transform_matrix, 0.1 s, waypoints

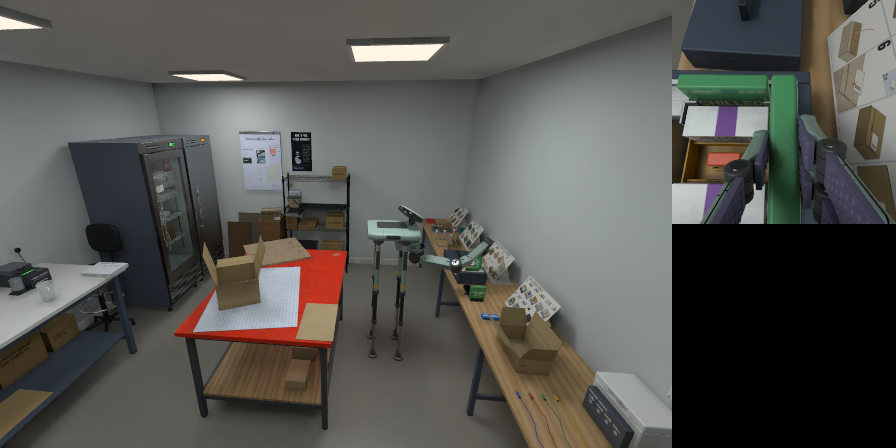R 811 73 1031, 2 59 -81, 100 -2 1, 22. Base. Camera -295 -2616 2255, -8 94 -33, 100 8 0
matrix: 0.009 1.000 0.022 0.811 0.809 -0.020 0.588 0.073 0.588 0.012 -0.809 1.031; gripper: 0.022
base: 0.000 0.000 0.000

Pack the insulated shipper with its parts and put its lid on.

matrix: 0.020 0.999 0.028 0.810 0.806 -0.033 0.592 0.072 0.592 0.011 -0.806 0.991; gripper: 0.010
